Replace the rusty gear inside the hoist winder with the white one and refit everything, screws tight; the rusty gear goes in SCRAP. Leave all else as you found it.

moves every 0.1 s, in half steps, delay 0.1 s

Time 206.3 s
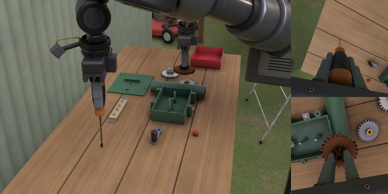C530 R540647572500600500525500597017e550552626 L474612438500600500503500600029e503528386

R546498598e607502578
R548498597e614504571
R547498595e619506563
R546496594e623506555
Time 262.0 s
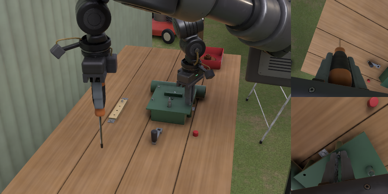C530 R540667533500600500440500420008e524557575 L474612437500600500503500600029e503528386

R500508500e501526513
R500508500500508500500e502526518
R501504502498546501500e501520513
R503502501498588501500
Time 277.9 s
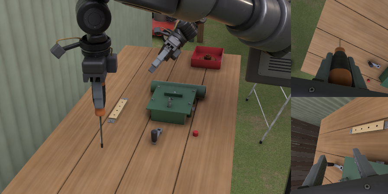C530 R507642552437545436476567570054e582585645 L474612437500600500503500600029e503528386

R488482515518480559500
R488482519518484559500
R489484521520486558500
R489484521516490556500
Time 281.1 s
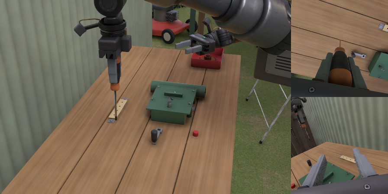C530 R535634579416500446446500584054e640597639 L482612472500600500516500599029e493527413

L565510585501452499500e489484584
L566508587501450499500
L569508587500450497500
L568508585500450497500
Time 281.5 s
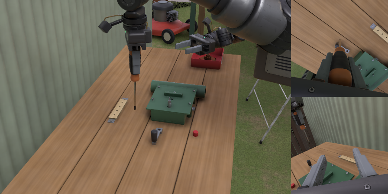C530 R535634579416500446446500584054e640597639 L494614488501600500486500599029e490524430

L568508585501450499500
L566508587501450499500e510494599
L566508587501450499500e516496602
L566508584501450499500e519502599
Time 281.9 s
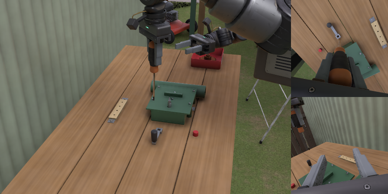C530 R535634579416500446446500584054e640597639 L508616507502600501451500587029e490523452

L568508585503450500500e523504600
L566508587503450500500e530506599
L566508587501450499500e534510597
L568510585501448499500e540514594
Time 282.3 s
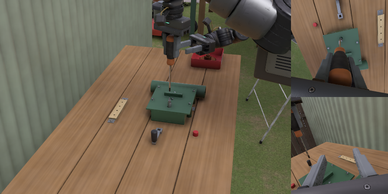C530 R535634579416500446446500584054e640597639 L524618527501600502420500561029e495524473

L566512584503446500500e542518591
L565518582503442500500e547524590
L564526581501434499500e549532587
L559532577501430499500e549538581
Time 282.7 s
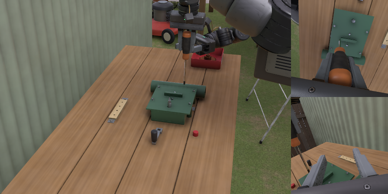C530 R535634579416500446446500584054e640597639 L538621545501600503403500523029e505528494

L545532560503436500500e539538563
L530530541503448500500e528532543
L513518518501470501500
L503506503500488500500
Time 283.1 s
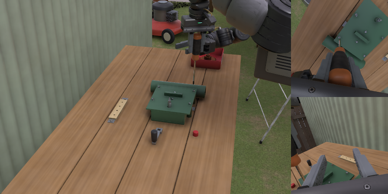C530 R536634579416500446446500584054e640597639 L547628557500600503402500481029e514535508

hold
hold
hold
hold
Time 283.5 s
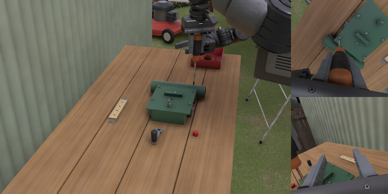C530 R535634579416500446446500584054e640597639 L547628557499600503402500479029e514536508

L501514499
L501528499
L501528499
L500520500
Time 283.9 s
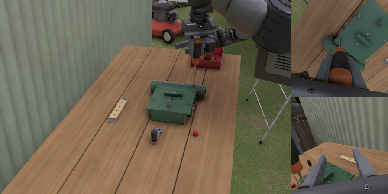C530 R535634579416500446446500584054e640597639 L548632557499600503402500479029e514539509

L500514500
L501510499
hold
hold
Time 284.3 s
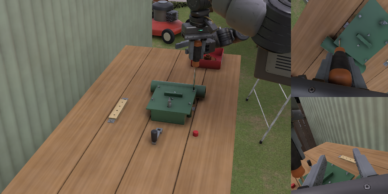C530 R536634579416500446446500584054e640597639 L548634557499600503402500479029e514541510

hold
L500504500501546499500
L500504500501594499500
L500506500500614500500e506480497
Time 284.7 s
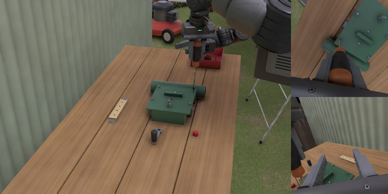C530 R535634579416500446446500584054e640597639 L548634557500600503400500501029e514540510

L503506500500614500500
L503506500500616500500
L501506499500616500500e516478504
L500506500499616499500
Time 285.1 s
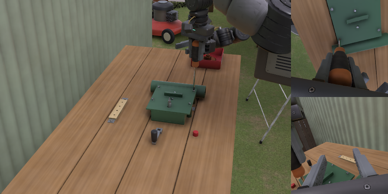C530 R536634579416500446446500584054e640597639 L548634557502600502433500574029e516536510

L501506499500618500500
L501506499500616500500e523478508
L501506499500616500500
L501506499500616500500
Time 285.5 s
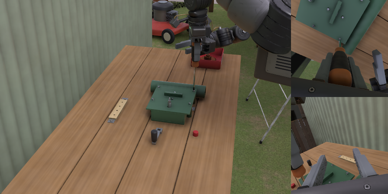C530 R536634579416500446446500584054e640597639 L548634556504600499511500599029e520531511

L500506500500616500500e514496508
L499506499499616499500e503508506
L499506499499614499500e503508506
L499506499500616500500e503506506
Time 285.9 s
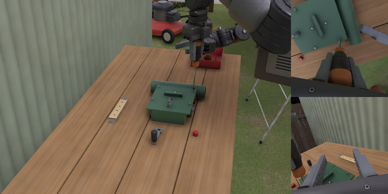C530 R536634579416500446446500584054e640597639 L548634556502600497581500559029e523529512

L499506499500616500500e503508506
L499506499500616500500e501506504
L499506499499616499500e500506503
L499506501499616499500
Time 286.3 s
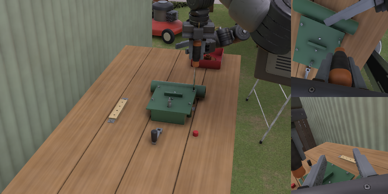C530 R536634579416500446446500584054e640597639 L548634556499600497600501490029e524529513

L499506501499616499500e500504503
L500506500500616500500
L500506500500616500500e493506499
L499506501500616500500
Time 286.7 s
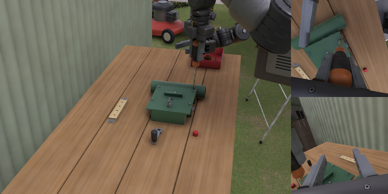C530 R536634579416500446446500584054e640597639 L547635556496600498550500413029e525528513

L499504501499614499500e491508497
L500504500500616500500
L500502500500606500500
L500496500500556500500
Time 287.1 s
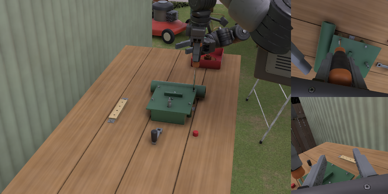C530 R535634579416500446446500584054e640597639 L547635556496600501480500402029e524528512

L500490500500496500500
L500490500500442500500
L500494500500406500500
L499498499500388500500
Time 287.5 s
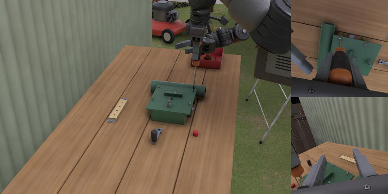C530 R535634579416500446446500584054e640597639 L547633556496600501482500402029e524527512

L499500499501386501500
L501500499501386501500
L501500499501386501500
L501500499501386499500
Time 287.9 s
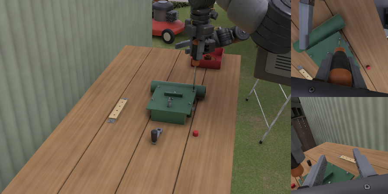C530 R535634579416500446446500584054e640597639 L547633556497600498561500421029e521533512

L501500499501386499500
L500498500500386500500e489516497
L501500499500386500500
L501500499501386501500
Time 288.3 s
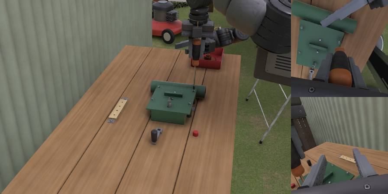C530 R535634579416500446446500584054e640597639 L547633556500600496600500492029e517538512

L501500499501386501500e487520496
L500498500500386500500e494500494
L501500501500386500500
L501500501500386500500e487512493
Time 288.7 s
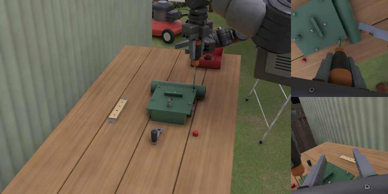C530 R535634579416500446446500584054e640597639 L548633556502600497573500569029e515541511

L503500500501386499500e491498492
L500498500500386500500
L500498500500386500500e494500494
L500500500500386500500e496498496
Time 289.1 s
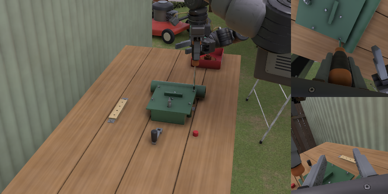C530 R535634579416500446446500584054e640597639 L548633556504600500498500600029e513542510

L500500500500386500500
L500500500500386500500e499498499
L500500500500392500500
L500506500501432501500
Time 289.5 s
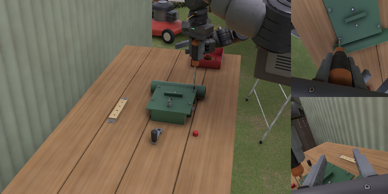C530 R535634579416500446446500584054e640597639 L548633557503600502432501573029e512543509

L500512500500474500500
L500510500
hold
hold
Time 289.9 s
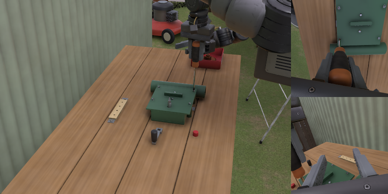C530 R535634579416500446446500584054e640597639 L548635557502600503413500549029e512544509

L500502500501546499500e503486497
L500504500500592500500
L501504499500614500500
L501504499500616500500
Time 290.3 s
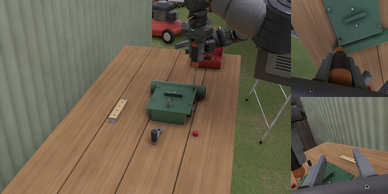C530 R535634579416500446446500584054e640597639 L548635557503600502441500580029e513542509

L501504499500616500500
L501504499500616500500e518474507
L501504499500616500500
L500504500500616500500
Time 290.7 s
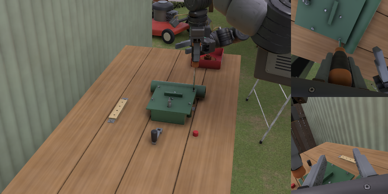C530 R535634579416500446446500584054e640597639 L548635556503600499521500598029e516537510

L499504499499614499500e526474508
L499504499499616499500
L499504499500616500500
L500504500500614500500e516490507
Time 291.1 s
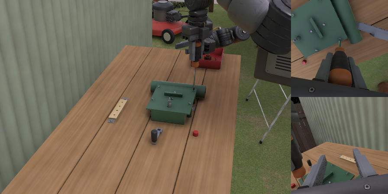C530 R535634579416500446446500584054e640597639 L548635556502600497581500559029e521531512

L500504500500614500500e510496507
L500504500500616500500e504502504
L499504499500614497500
L499504499499614499500e500502500
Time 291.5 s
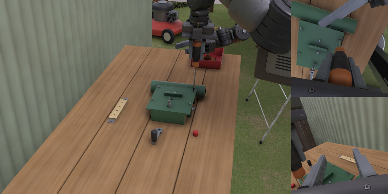C530 R536634579416500446446500584054e640597639 L548635556498600496595501470029e524529513

L500504500500616500500
L500504500500616500500e497504500
L499504501499616499500e493504499
L499504501499616499500e491506497
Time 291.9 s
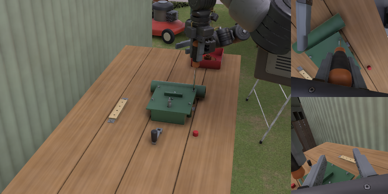C530 R536634579416500446446500584054e640597639 L547635556496600499542500409029e525528513

L499504501499614499500
L500502500500604500500
L500496500500556500500
L500490500500498500500
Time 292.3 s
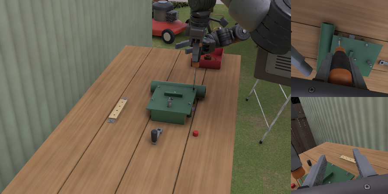C530 R535634579416500446446500584054e640597639 L547635556496600501467500406029e525527512

L500490500500442500500
L499496499500404500500
L500498497500388500500
L501498499500386500500
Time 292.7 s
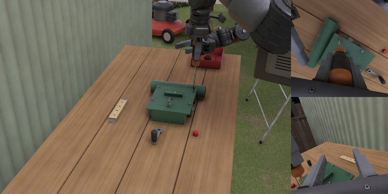C530 R535634579416500446446500584054e640597639 L547634556496600499515500401029e524528512

L501500499501388501500
L501500499501386501500
L501500499501386501500
L500500500501386499500
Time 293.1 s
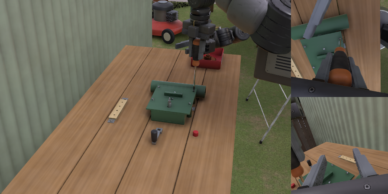C530 R535634579416500446446500584054e640597639 L548633556498600497583500444029e520534512

L500500500501386499500e486516495
L501500499500386500500
L501498499501386501500
L501500499500386500500
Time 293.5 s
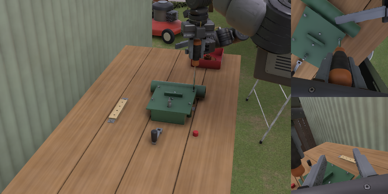C530 R535634579416500446446500584054e640597639 L548633556501600497597500524029e517539512

L500500500500386500500e490510496
L501500501500386500500e496498496
L501498501500386500500
L503498500500384500500e494500494
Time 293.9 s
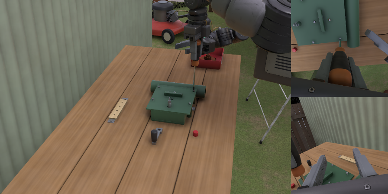C530 R535634579416500446446500584054e640597639 L548634556503600498548500588029e514542510

L500500500500386500500
L500500500500386500500e493506496
L500500500500386500500e496498496
L500498500501386501500
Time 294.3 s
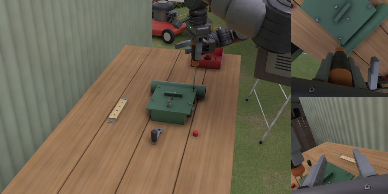C530 R535634579416500446446500584054e640597639 L548634557504600501467500594029e512543509

L500500500501386501500e501492499
L500500500501394499500e503494500
L500506500501432499500
L500512500500472500500
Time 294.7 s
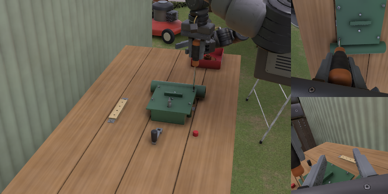C530 R536634579416500446446500584054e640597639 L548634557502600504410500544029e512542509

L499510499
hold
hold
L500504500500548500500
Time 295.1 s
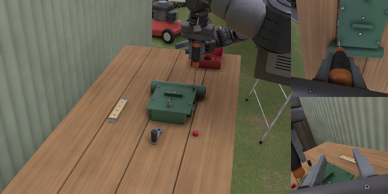C530 R535634579416500446446500584054e640597639 L548635557501600503408500539029e512544509

L500504500499594499500e507482501
L500504500499614499500
L501504499500616500500
L501504499500616500500
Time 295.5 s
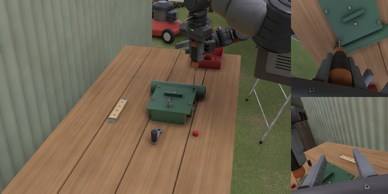C530 R535634579416500446446500584054e640597639 L548635557504600501448501586029e513541509

L501504499500616500500e521472507
L501504499500616500500
L500504497500616500500
L499504499500618500500
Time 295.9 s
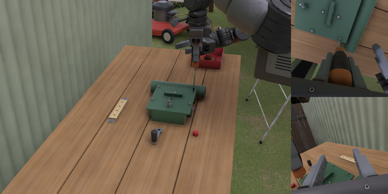C530 R535634579416500446446500584054e640597639 L548635556503600499529500596029e517535510

L499504499500618500500e527474509
L500504500500618500500
L500504500500616500500e518486507
L500504500500616500500e513496507
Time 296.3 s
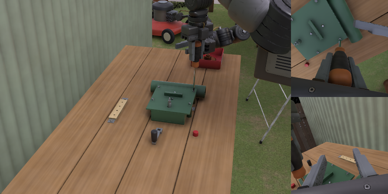C530 R535634579416500446446500584054e640597639 L548635556502600497586500552029e522530512

L500504500500616500500e503502503
L497504500500616497500e497508503
L499504501500618497500e499504501
L500504500500616500500e500502500
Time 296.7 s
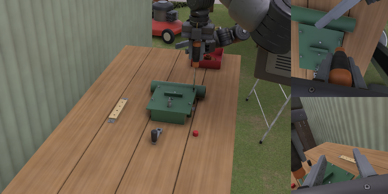C530 R535634579416500446446500584054e640597639 L547635556498600496592500462029e524529513

L500504500500616500500e500500500
L500504500499618499500e496502499
L499504501499618499500e494502497
L500504500499616499500e493504496
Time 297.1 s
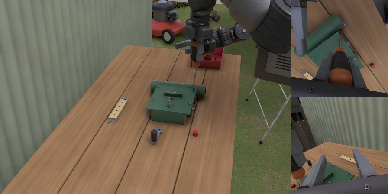C530 R536634579416500446446500584054e640597639 L547635556496600499533500406029e524529513

L500502500499606499500e491502494
L500496500
L500490500499498499500
L500490500500442500500
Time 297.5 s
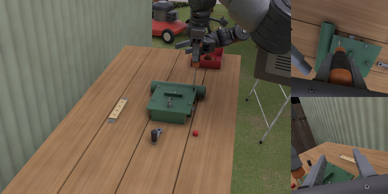C530 R535634579416500446446500584054e640597639 L547635556496600501478500402029e523529512

L501496499500406500500
L500500497501390501500
L499500499501386501500
L500500500503386500500
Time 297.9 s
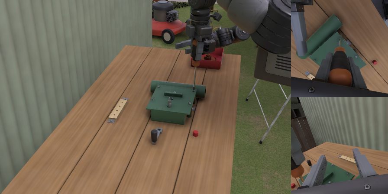C530 R535634579416500446446500584054e640597639 L547634556496600498544500410029e521532512

L501498499501386499500
L501498499500386500500e487520499
L501500499500386500500e493512499
L503500500501386501500
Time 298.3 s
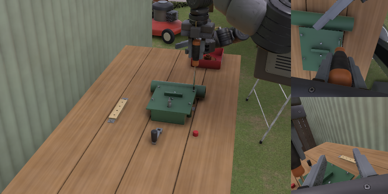C530 R535634579416500446446500584054e640597639 L547634556499600496596500474029e518538512

L503500500500386500500
L501500499500386500500e483524495
L500500500500386500500e491504494
L500498500501386501500
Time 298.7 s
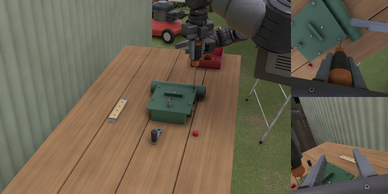C530 R535634579416500446446500584054e640597639 L548634556502600497584500554029e515542511

L501498501501388501500e494500494
L503500500500386500500e493498493
L500500500500386500500
L500498500501384499500e493500493
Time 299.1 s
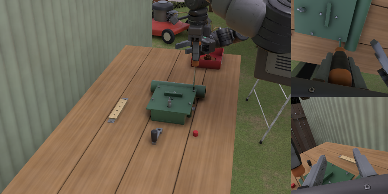C530 R535634579416500446446500584054e640597639 L548634556503600499517500598029e514542510

L499500501501384499500
L500500500500386500500e497498497
L500500500500386500500e499498499
L500498500500386500500
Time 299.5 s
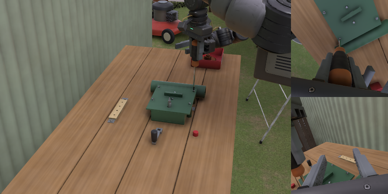C530 R535634579416500446446500584054e640597639 L548634557503600502438500579029e512543509

L500500500500394500500e504494501
L500506500500432500500
L500512500
hold
